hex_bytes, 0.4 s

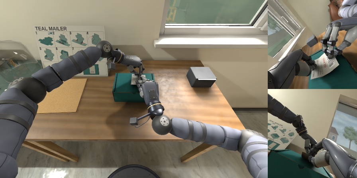R 25 400 384, -33 47 82, 0 -87 50, 0, tips 15 40 124, 24 52 125, 7 52 124, -10 43 56, -22 42 51. L 24 417 470, 27 96 5, -95 27 -15, 0, tips 15 -49 122, 23 -51 125, 6 -51 124, -10 -42 58, -22 -41 53. Base. Head 0 49. Camera 1295, 0 75 66, 100 0 0

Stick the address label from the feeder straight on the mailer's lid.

82D7F3775800800800DBA8027828048008717FE7FF87780C8037E28367FB7E7834800800800800800800FED8008008007FD8197F88008008008007FD7EF7FD7FD7F48018007FD800800
